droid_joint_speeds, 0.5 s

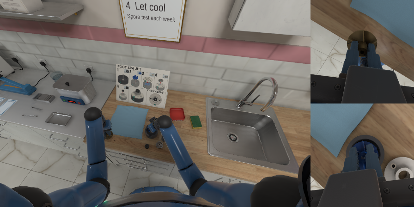R joints -25 4 105 7 -79 -12, 508 9 98, 40 31 -86, 61 -79 0, 17. L joints 10 6 109 0 -113 0, 461 284 106, 4 1 -100, 18 -98 0, 17. Torso joints 830. Base. Camera 106 -3 840, 62 -2 -78, -4 -100 0

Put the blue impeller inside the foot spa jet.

[0.00, -0.03, -0.23, 0.01, 0.25, -0.03, 1.00, 0.00, 0.00, 0.00, 0.00, 0.00, 0.00, 1.00, 0.000, 0.000, 0.000, 0.000]
